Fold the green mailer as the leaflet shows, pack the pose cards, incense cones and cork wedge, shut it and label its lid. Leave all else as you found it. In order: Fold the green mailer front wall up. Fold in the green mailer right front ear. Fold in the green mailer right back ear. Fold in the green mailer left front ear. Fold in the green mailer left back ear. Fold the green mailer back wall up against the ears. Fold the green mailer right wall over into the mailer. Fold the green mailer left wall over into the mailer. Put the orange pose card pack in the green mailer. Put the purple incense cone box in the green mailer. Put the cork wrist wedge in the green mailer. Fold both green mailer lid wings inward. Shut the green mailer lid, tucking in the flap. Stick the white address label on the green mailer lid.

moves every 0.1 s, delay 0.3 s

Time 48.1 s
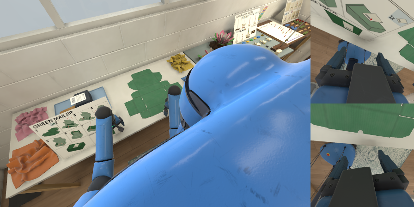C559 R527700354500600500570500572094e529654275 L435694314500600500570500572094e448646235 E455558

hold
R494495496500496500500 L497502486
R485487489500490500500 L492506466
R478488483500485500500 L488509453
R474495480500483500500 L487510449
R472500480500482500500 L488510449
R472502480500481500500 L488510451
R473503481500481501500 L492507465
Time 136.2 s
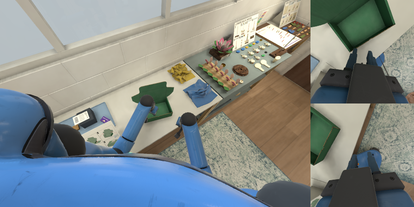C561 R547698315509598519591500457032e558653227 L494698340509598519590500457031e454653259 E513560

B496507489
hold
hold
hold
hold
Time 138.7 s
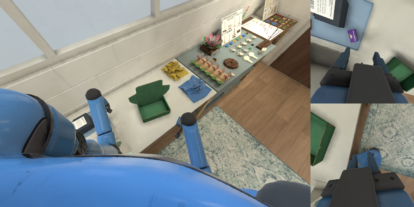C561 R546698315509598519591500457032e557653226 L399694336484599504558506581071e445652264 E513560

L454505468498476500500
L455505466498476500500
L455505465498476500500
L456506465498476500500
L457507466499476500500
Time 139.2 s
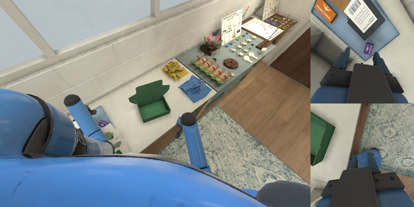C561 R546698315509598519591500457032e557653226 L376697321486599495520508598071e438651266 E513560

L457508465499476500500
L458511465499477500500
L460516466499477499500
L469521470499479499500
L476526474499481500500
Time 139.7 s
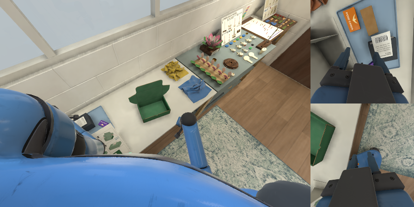C561 R546698315509598519591500457032e557653226 L350702299492599487471510595071e426648268 E513560

L482531477499482500500
L487530481499483500500
L493519489500489500500
hold
L500500500
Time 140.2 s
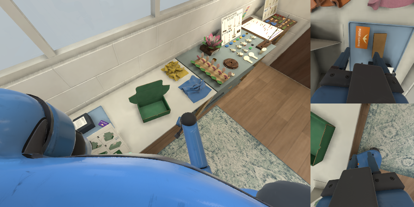C561 R546698315509598519591500457032e557653226 L339718286499599484440513579071e414644268 E513560

hold
hold
hold
L500499500
hold
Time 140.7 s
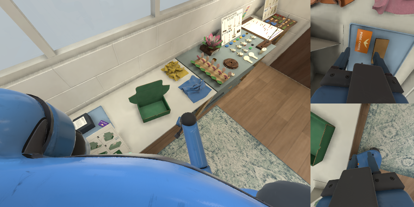C561 R546698315509598519591500457032e557653226 L339718286499599484440512579071e413644267 E513560

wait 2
L499519498501500498500
L498537496502501497500
L498538495
L499531496
L500523497
L501516497
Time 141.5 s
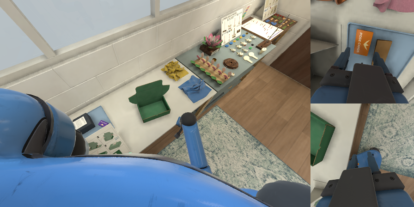C561 R546698315509598519591500457032e557653226 L338728285502599486441513579071e406640268 E513560

L501508498
hold
hold
L500500500500500500474
hold
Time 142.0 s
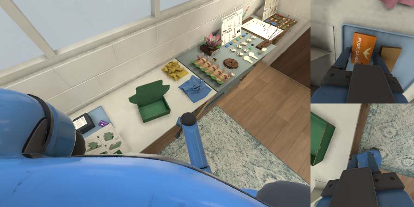C561 R546698315509598519591500457032e557653226 L339738283501599486441512580071e402637270 E513560

hold
hold
hold
hold
hold
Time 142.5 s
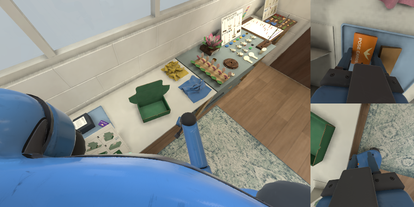C561 R546698315509598519591500457032e557653226 L339738283501599486441512580058e402637270 E513560

hold
L499489502
L499476503
L500463505500502500500
L501453507500505500500
L502449508500509500500
L505450511500512499500
L513456517500513499500
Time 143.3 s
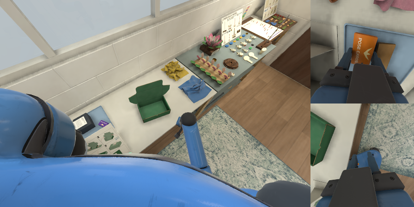C561 R546698315509598519590500457032e557653226 L338723286500599486443512582058e410642268 E513560

L522464524500514500500
L531476529500514500500
L537486532500514499500
L539492533501514499500
L540494534501514500500
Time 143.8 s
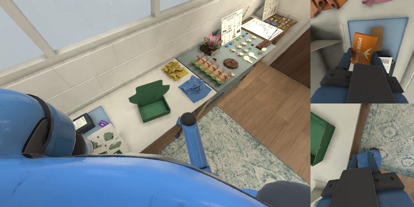C561 R546698315509598519590500457032e557653227 L346702295497599487463511592058e421647268 E513560

L540495534500514500500
L540495533500514499500
L539495533501515499500
L540495534501515500500
L540495534501514500500
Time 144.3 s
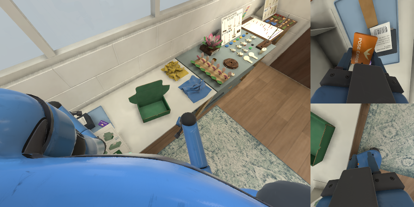C561 R546698315509598519590500457032e557653226 L367698314493599488489511599058e432650270 E513560

L540496532501513499500
L542496529501514499500
L545496526501514499500
L547496520501514499500
L549497514500514500500
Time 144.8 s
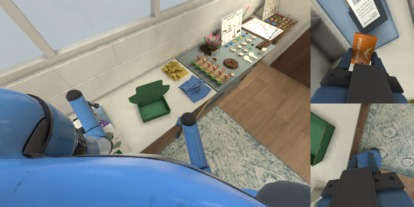C561 R546698315509598519590500457032e557653226 L389695332491599492516510598058e439650272 E513560

L551499507500514500500
L552500502501514499500
L552499499501514499500
L552499497500514499500
L552500498500514499500
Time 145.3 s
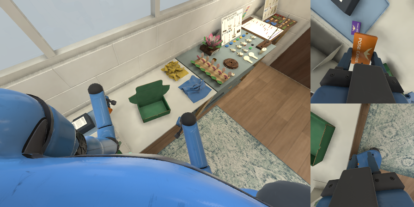C561 R546698315509598519590500457032e557653226 L416694341489599495542509590058e447652268 E513560

L551501500501514499500
L551502505500514499500
L551503510500514499500
L550504516500514498500
L548505521500514498500
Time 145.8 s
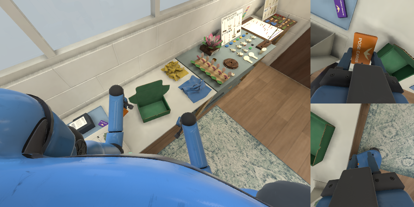C561 R546698315509598519590500457032e557653227 L445694341489599499565508576058e451653264 E513560

L545507526501514499500
L543511528501514499500
L538520526501514499500
L530530523501513499500
L518540516501510499500
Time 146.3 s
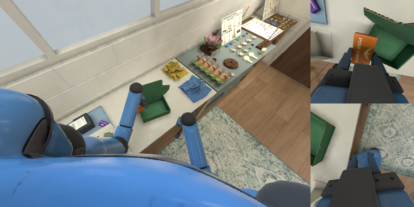C561 R546698315509598519590500457032e557653226 L471698352490599502583507555058e458650276 E513560

L506547510501507499500
L499550506
L496549503
L495541502
L496531502
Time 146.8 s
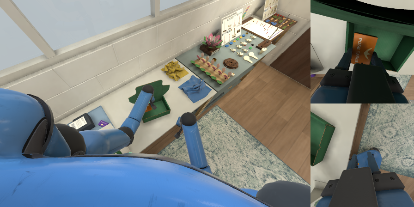C561 R546698315509598519591500457032e557653226 L482719361491600504592507538058e462647285 E513560

L497521502
L498514501500500500500
L499507500
hold
hold
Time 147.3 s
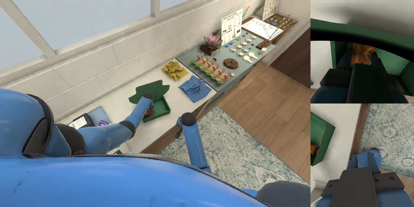C561 R546698315509598519591500457032e557653226 L481737362492600504592506538058e463644291 E513560

L499500500500500500510
L499500500500500500507
hold
hold
hold
hold
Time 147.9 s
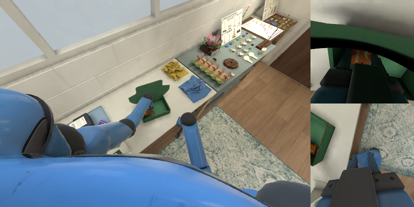C561 R546698315509598519591500457032e557653226 L480738362491600504592506538062e463643292 E513560

L501497499
L502484499
L503469499
L503459497500500500497
L503452497500502500500
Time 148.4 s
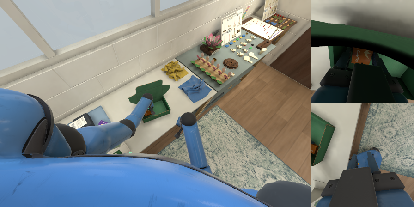C561 R546698315509598519591500457032e557653226 L481735362492600504592506538065e463644290 E513560

L502449496501511500500
L499450493501520499500
L491455486501525499500
L482460480502527499500
L472470474502528499500
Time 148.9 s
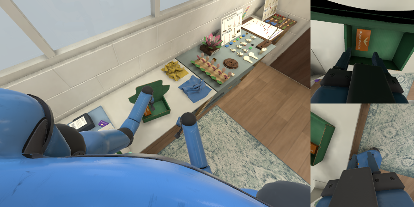C561 R546698315509598519591500457032e557653226 L482709360493600507597505523062e460649280 E513560

L465480471501528498500
L461488471501527498500
L458492474501527498500
L455496479501527498500
L452499485500527498500
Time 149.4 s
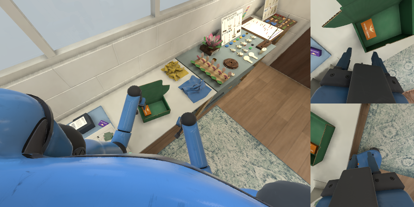C561 R546698315509598519591500457032e557653227 L466694346502599513596501471062e453653262 E513560

L451501492500527498500
L450503497500527498500
L449505499500527499500
L448506500500527498500
L449506502500527498500
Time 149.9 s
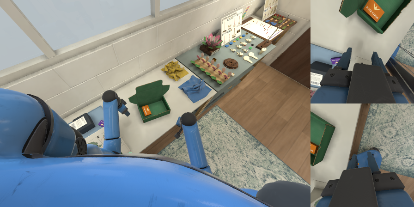C561 R546698315509598519591500457032e557653227 L437694338514599509565498424062e450653257 E513560

L449506502499527498500
L449509501499527499500
L450514500499527499500
L453521499498528499500
L457525498498527499500
